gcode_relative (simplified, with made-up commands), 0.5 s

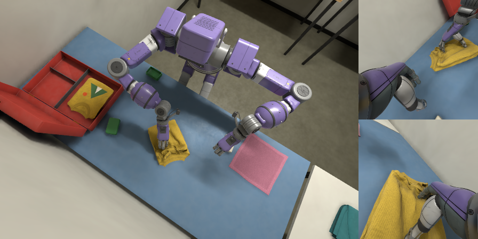R 502 -4 825, 0 0 -100, 91 42 0, 96, tips 15 -12 123, 21 97 126, 4 107 125, -13 107 121. L 440 288 943, 0 1 -100, -91 42 0, 44, tips 15 -18 124, 21 -77 125, 4 -76 125, -13 -77 121. Base. Camera 733 104 1899, -32 -7 -94, -42 91 8

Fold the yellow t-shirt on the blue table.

T1 G91 G1 X-15.5 Y-3.8 Z-0.1 A-0.1 B0.1 C16.4 S96.0
T1 M100 (index) -0.4 -1.2 0.6
T2 G91 G1 X0.0 Y0.0 Z0.0 A0.0 B0.0 C0.0 S43.8
